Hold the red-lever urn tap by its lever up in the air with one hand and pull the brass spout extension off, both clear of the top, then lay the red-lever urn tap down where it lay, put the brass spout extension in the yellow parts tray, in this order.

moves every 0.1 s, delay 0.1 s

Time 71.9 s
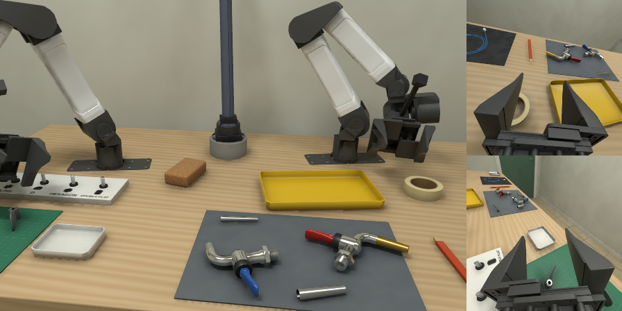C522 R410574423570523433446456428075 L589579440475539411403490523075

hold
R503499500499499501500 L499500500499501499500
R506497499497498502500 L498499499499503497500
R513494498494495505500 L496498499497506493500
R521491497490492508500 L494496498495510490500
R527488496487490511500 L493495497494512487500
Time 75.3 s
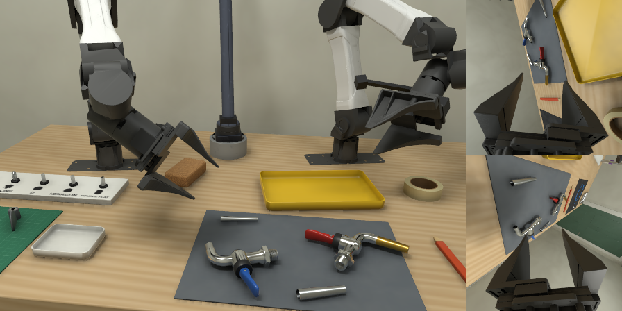C522 R493574407581554477558432545063 L567570432443564449545577546075

R529512494486488513500 L493496496493513485500
R530514494486488513500 L493497495493514485500
R531515495486487513500 L493497495493514485500
R531515496486487513500 L492497496493514484500
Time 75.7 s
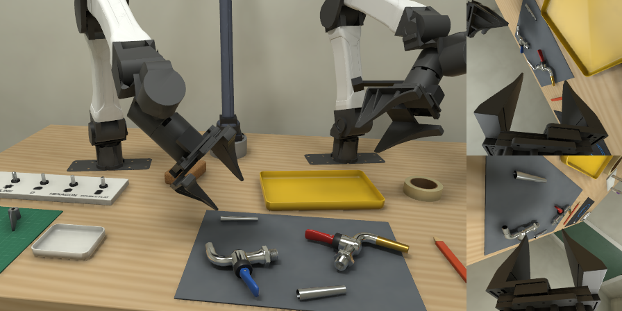C522 R506578404575562477559453566063 L564569430447571453568568527075

R532516496486487513497 L492497496493514485500
R532517495487488513500 L493496495493514485500
R532518494487488513500 L494496495493513485500
R532518494487488512500 L493496495493513485500
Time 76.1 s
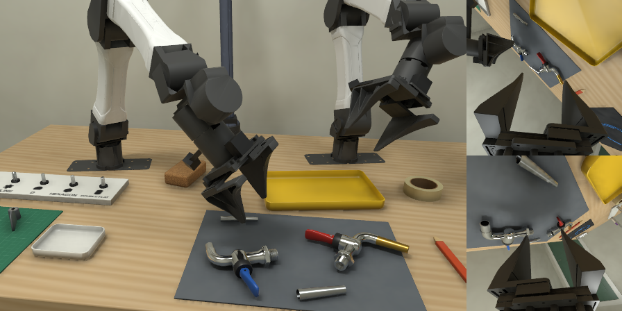C522 R519584402569569476553476581060 L561568429454577456584554508075

R532517495487488512500 L493497496494513486500
R527514495489490510500 L494497497495512488500
R520510496491493507500 L496497498496509491500
R511507498495496504500 L497498499498505494500
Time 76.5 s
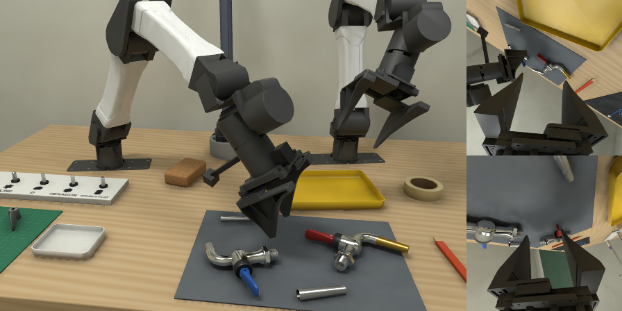C522 R529589400563573474544494590060 L559568428460581457591541492075

L499499499499502497500
R503503500
hold
R501502500500500501497
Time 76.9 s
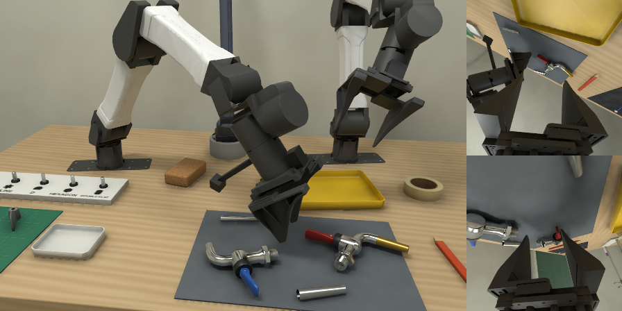C522 R532590399562574473541499591060 L559567427462582457592536488075

R504501501499500500500
R510500502498499498493
R518499504496499496500
R525499507494499493497
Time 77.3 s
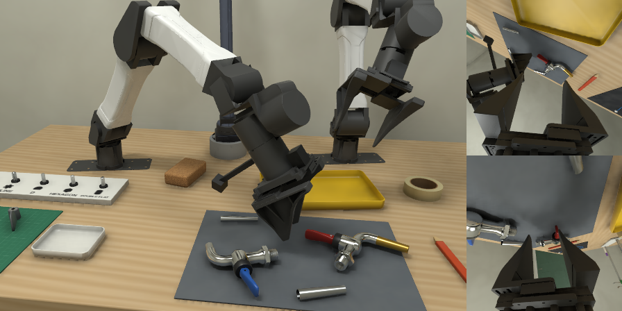C522 R533589399563573472541500591051 L559567427462582458592536487075

R525501509495499493500
R519502508496499495500
R511499504497500496500
R506499501
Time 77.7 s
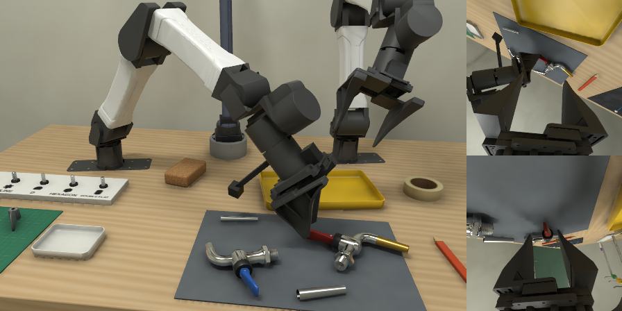C522 R542589402568566468540503592048 L559567427462582458592536487075

hold
hold
R501500501500500500493
R502502501
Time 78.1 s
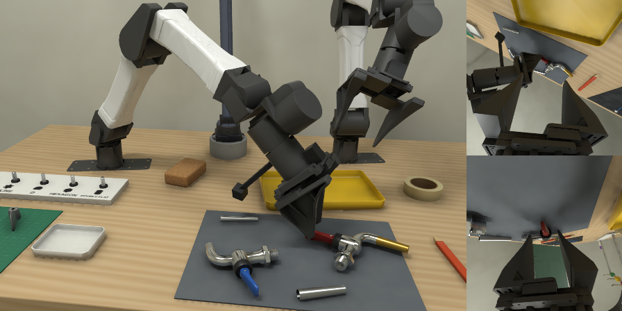C522 R543589402570564467540504592048 L559567427462582458592536487075

R504505500500499499486
R508509498
R511512498501499499500
R511512497
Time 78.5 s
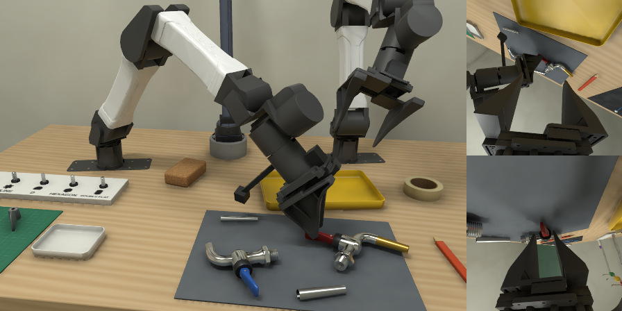C522 R545591401571563468539503592032 L559567427462582458592536487075

R511510497501499500496
R509507497500499500500 L499499499499502498500
R507506498500500500493 L498498498498505496500
R504506500 L496498497497510494500
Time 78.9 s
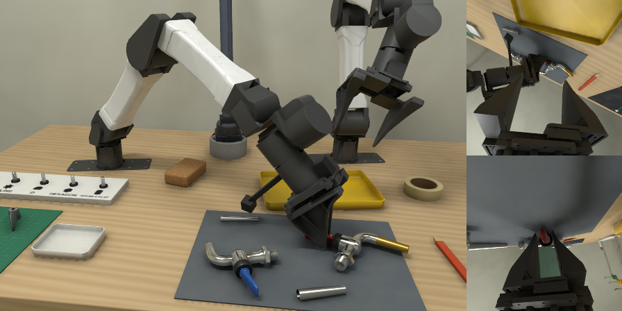C522 R548594400571563468539503592021 L558567427462582458593535486075

R503506500500500500479 L495498496496513493497
L494498497495516491500
R502506501 L494498497495517490500
L493498497494517490500
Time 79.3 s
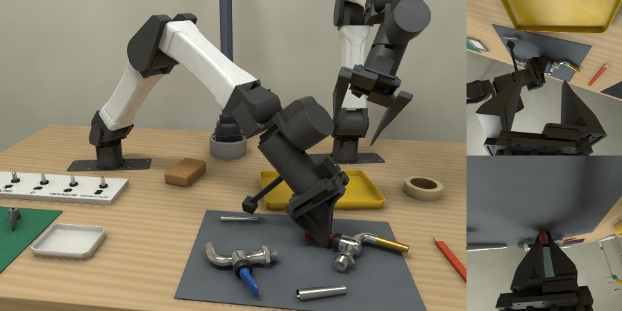C522 R548594400571563468539503592013 L556567426464584460591523465072

L493498497494517490500
L493498497495517490500
R502506500 L493498496495517490496
R502502500499499500500 L494498496495517490500
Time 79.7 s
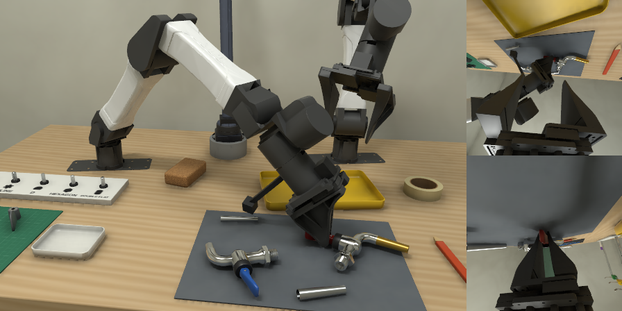C522 R548594400571563468539503592013 L554566425466586462583508444068

R504495500499499499500 L494498497494517490500
R504483499498498497500 L494498496494517490500
R505470498496496496500 L494497496495517490500
R506456498494495494500 L494497496495517490500
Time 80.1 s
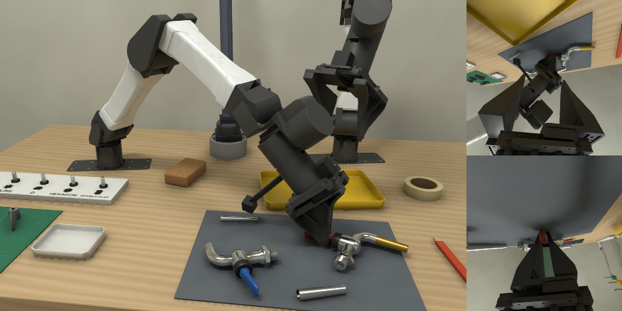C522 R547594400571563469538503592013 L552565424468587463570495429068

R506442496492494491500 L493498497495517490496
R501435495491491490500 L493498497495517490500
R494436496491487491500 L493498497495517490495
R485442500491483493500 L493498496494517490500
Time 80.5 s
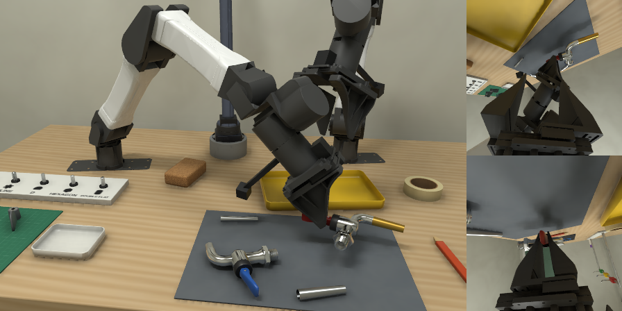C522 R544582401575561475527505596013 L549565422472589464549481415063

R478448503491481495500 L493498496494517490500
R474455506492479497500 L493498496494517490500
R471461509493479498500 L493497495495517490500
R471466509494480499500 L493497495495517491497
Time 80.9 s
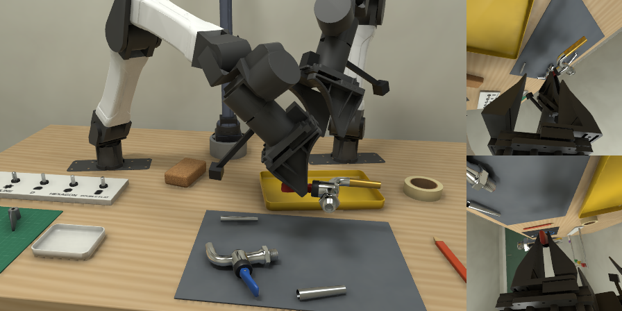C522 R533571404579561492503510599013 L547564421476590463526470408063

R473466509494481498500 L494498495495516491500
R480467506494484497500 L495499497496513493500
R488469503494488496500 L497499498497509495500
R497473500 L498500499
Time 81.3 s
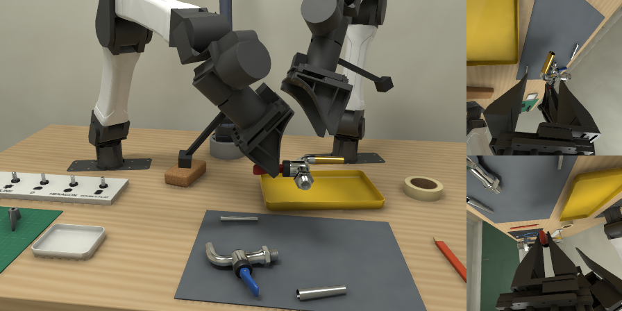C522 R523566407577564505484512598013 L545563420477590463508464407060

hold
R504481499496498494500
hold
hold
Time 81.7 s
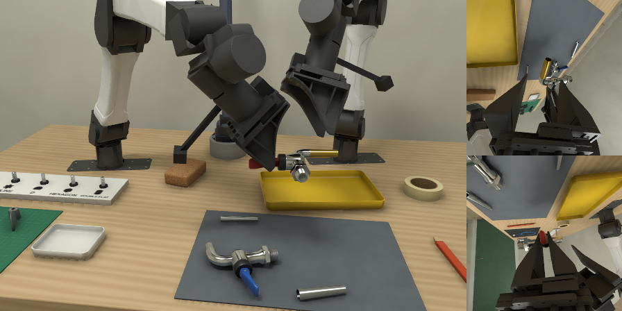C522 R522564407577564506481513597013 L545563420478590463506463407060

L501504498499501499492
L503508496499502500479
L504514494498502500500
L505517491498502501493
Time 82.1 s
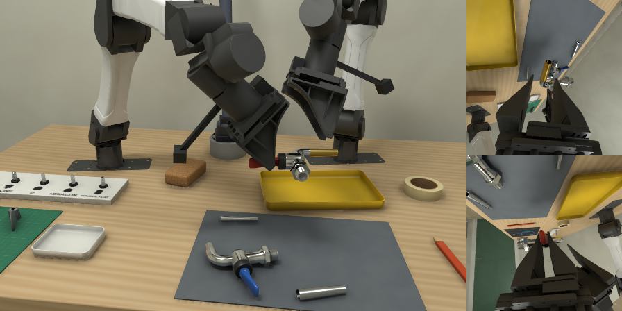C522 R522564407577564506481513597013 L545565419477590463504463407039

L503517491
L500513492
L498510494499500500500
L498509496
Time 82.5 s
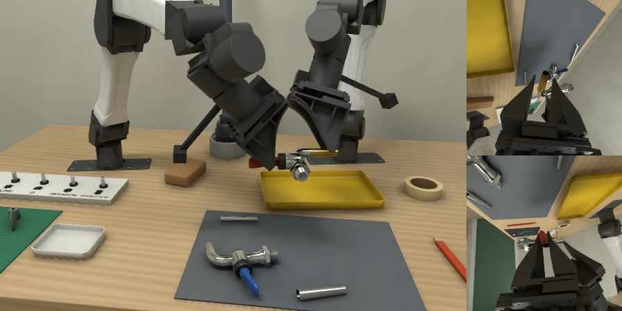C522 R522564407577564506481513597013 L546571416476589461504460408032

hold
L500504499500500500497
L500502499500500500497
L501502500500500500470
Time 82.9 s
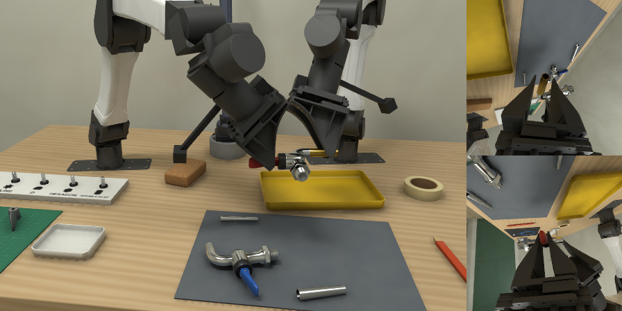C522 R522564407577564506481513597013 L545572416476589460504460408029

hold
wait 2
R499487498498499497500 L506502501501499497500
R490493498499500501500 L517504503502496493500
R481499497501502505500 L527506506503493489500
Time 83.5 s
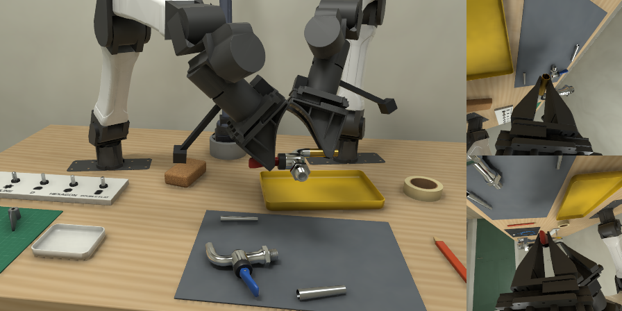C522 R522565407577564506481513597013 L546572415477589460504460408013

R472504496503503508500 L538508509504491484500
R463509495505505512500 L549509513506489480500
R454514496507507516500 L560509517507486476500
R445518497508509519500 L571508520508483471500
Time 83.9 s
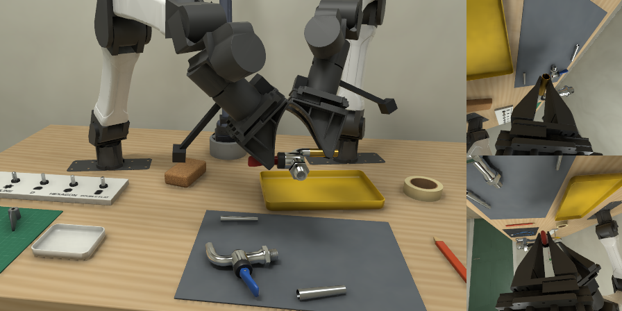C522 R521565407575565508479512597013 L547572415477589460504460408013

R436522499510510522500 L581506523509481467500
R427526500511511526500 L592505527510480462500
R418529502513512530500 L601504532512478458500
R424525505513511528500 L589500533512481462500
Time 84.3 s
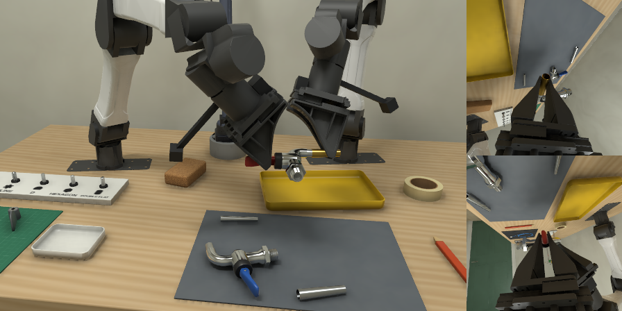C522 R516567408571570510479508597013 L553573416487591461505461408013

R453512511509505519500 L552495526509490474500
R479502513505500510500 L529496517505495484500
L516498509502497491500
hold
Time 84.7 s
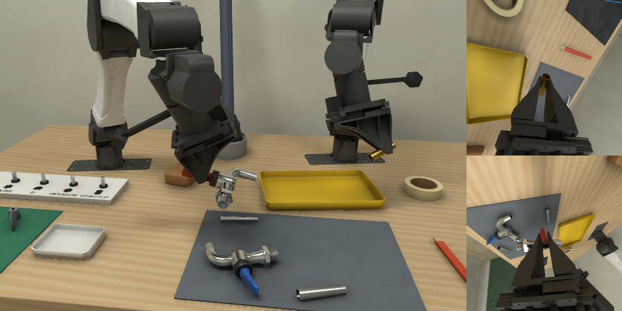C522 R493575409548587514490489599013 L577572425527592473510469405013

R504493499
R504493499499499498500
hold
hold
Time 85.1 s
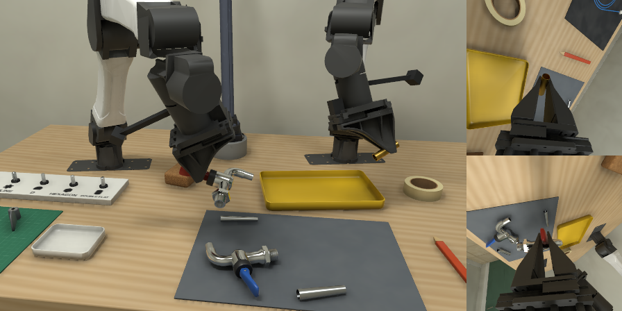C522 R492575410547587515490488599013 L578572426530592473510469405013

R510495498498501496500 L500502504500497501500
R520496496497503495500 L497504507500494502500
R533498493495507492500 L493508510500489505500
R544499492494510489500 L488511512500485507500
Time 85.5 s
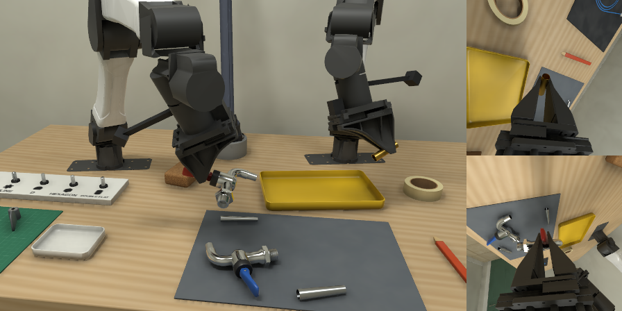C522 R495575409549587512492490599013 L578573427530592474513469406013

R552499492494512487500 L484514514501483508500
R556495491493513486500 L482515515501482509500
R559492489492514486500 L482515516500481510500
R560492488492514485500 L483515515500481510500
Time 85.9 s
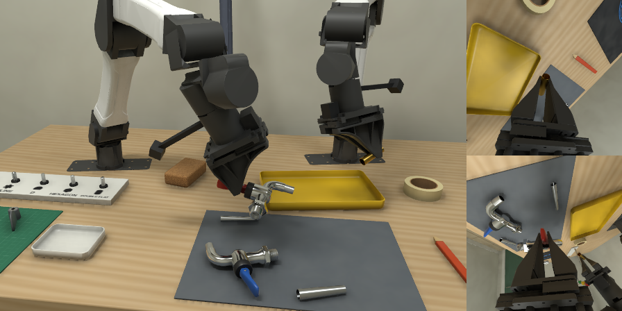C522 R512578406559581498507497600013 L572577432525595479535471411013

R560495488492513485500 L483515514500481509500
R560497488492513485500 L481516514500481509500
R558498489493512486500 L481516514500481510500
R554497489493511487500 L481517514500481510500
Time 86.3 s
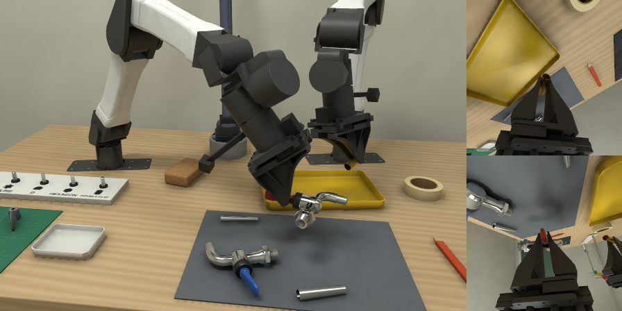C522 R532578402568570479526503596013 L566582437517597484560477423013

R544500491494508489500 L482516514499481509500
R534502492494505491500 L481515514499481509500
R524504493496502494500 L481514514499481510500
R516503494 L482513514499481510500
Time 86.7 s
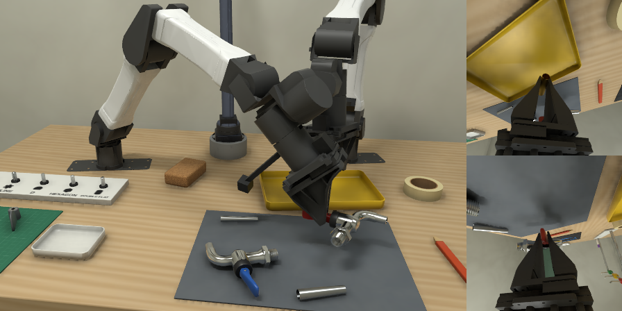C522 R547586400570564468538504592013 L558589443508599487581486444013

R510502496498500497500 L483512514499482509500
R506500498499500498500 L483511513499483509500
R504500498499500498500 L487508510499487507500
R503501498499500499500 L491506507500491505500
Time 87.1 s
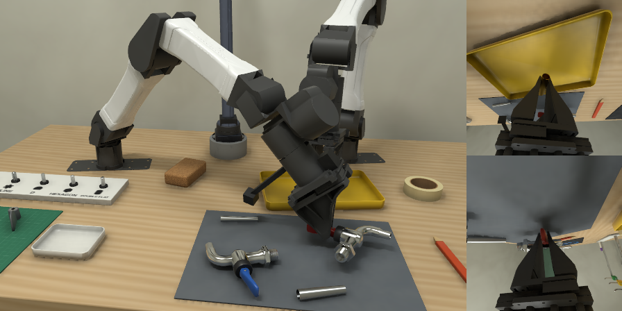C522 R548592400569566469539503592013 L551594448499599487593496464013

R504501500499499499500 L495503504500495503500
R503500499500500499500
R505498500499500499500
R503500499499500499521
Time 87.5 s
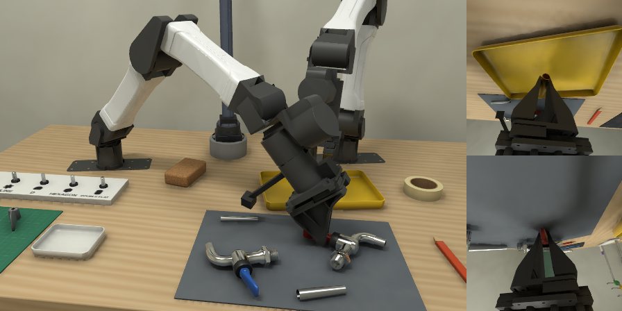C522 R547595401567568470539502592013 L550595449497599487595499470013

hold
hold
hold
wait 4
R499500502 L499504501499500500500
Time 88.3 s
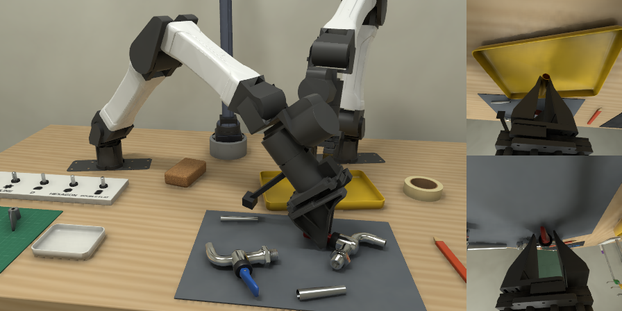C522 R548594400568567469539503592034 L550595449497599487595499470013

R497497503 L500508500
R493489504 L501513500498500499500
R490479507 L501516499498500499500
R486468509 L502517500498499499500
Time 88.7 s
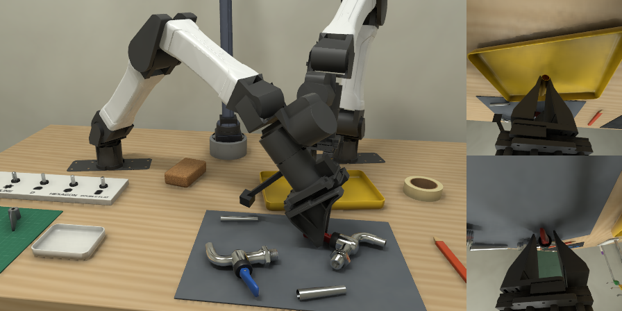C522 R545592401567568470539503592034 L550599449498599485595498470013

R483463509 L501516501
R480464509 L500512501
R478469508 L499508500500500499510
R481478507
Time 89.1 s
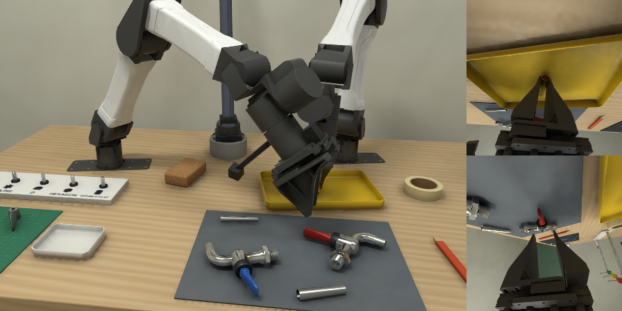C522 R539579405568567469539503592034 L550603449498599484595497470019

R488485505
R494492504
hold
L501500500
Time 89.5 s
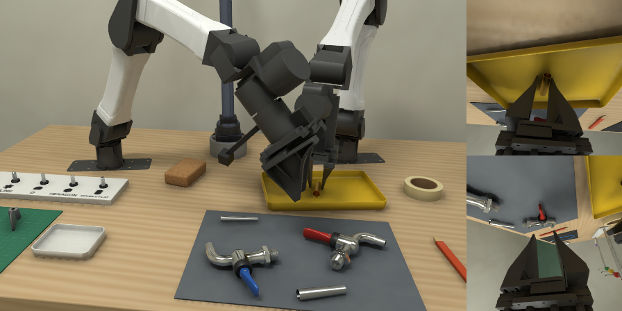C522 R536575406568567469539503592034 L550603449498599483595497470023

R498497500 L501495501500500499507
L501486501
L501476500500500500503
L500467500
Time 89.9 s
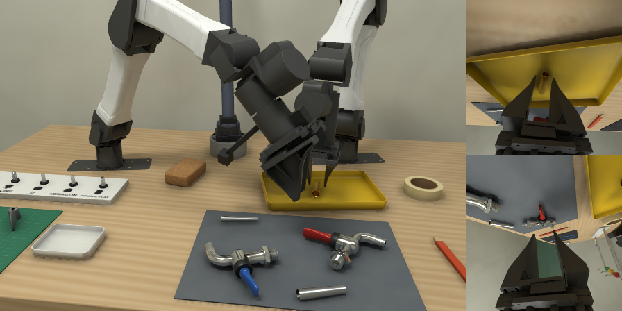C522 R536575406568567469539503592034 L551599450499599484595496470032

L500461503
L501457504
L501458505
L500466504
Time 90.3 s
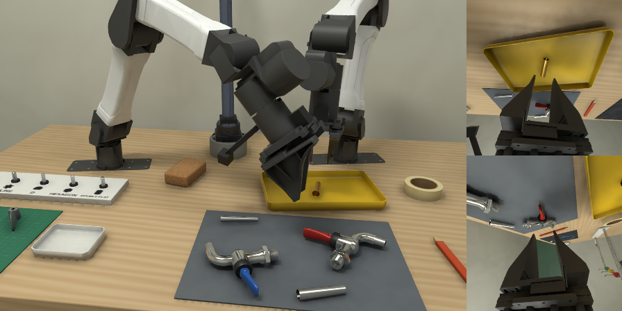C522 R536575406568567469539503592034 L551584451498599484595497470032

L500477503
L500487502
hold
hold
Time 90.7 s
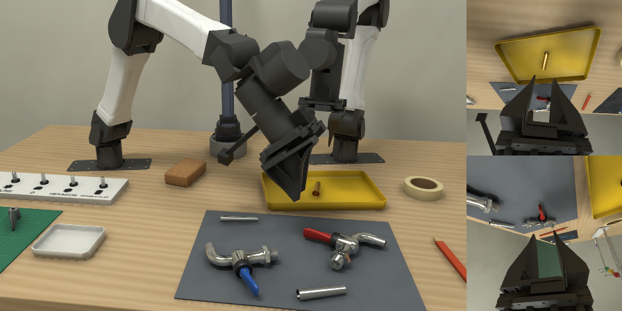C522 R536575406568567469539503592034 L551579452499599484595497470032

hold
hold
hold
hold
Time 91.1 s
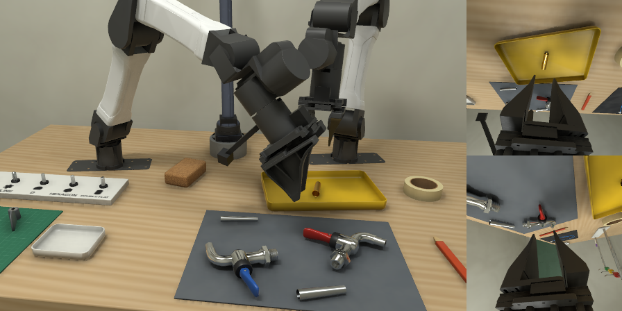C522 R536575406568567469539503592034 L551579452499599484595497470032

hold
hold
hold
hold
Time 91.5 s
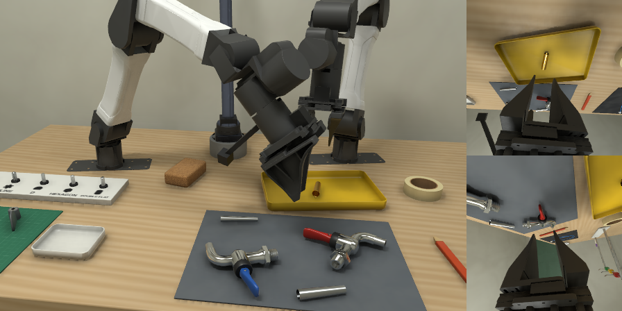C522 R536575406568567469539503592034 L551579452499599484595497470032

done
